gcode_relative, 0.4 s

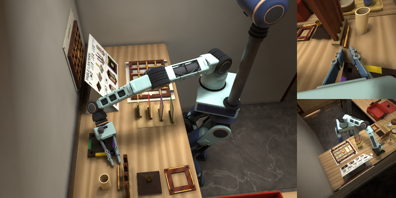R 437 509 25, -50 59 -63, 77 64 -2, 23. Base. Camera 121 1074 1173, 17 -65 -74, -97 -25 0

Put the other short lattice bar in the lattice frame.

G91 G1 X-1.4 Y7.1 Z-2.0 A0.0 B0.0 C0.0 S30.0
